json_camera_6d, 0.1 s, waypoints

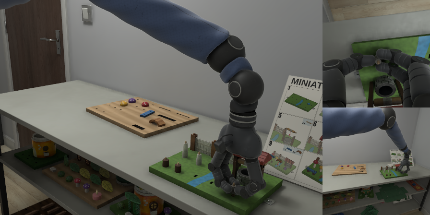R 179 205 839, -3 95 31, -61 -26 75, 0, tips 0 -13 158, 15 9 160, -15 9 160. Base. Camera 475, 2 -95 -30
{"arm": {"position": [0.179, 0.205, 0.839], "rotation": [-0.792, 0.166, -0.587, -0.609, -0.263, 0.748], "gripper": 0.000, "thumb": [0.000, -0.013, 0.158], "index": [0.015, 0.009, 0.160], "middle": [-0.015, 0.009, 0.160]}, "base": [0.000, 0.000, 0.000]}

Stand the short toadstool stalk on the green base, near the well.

{"arm": {"position": [0.179, 0.208, 0.840], "rotation": [-0.793, 0.166, -0.587, -0.609, -0.263, 0.748], "gripper": 0.000, "thumb": [0.000, -0.011, 0.157], "index": [0.015, 0.007, 0.159], "middle": [-0.015, 0.007, 0.159]}, "base": [0.000, 0.000, -0.001]}
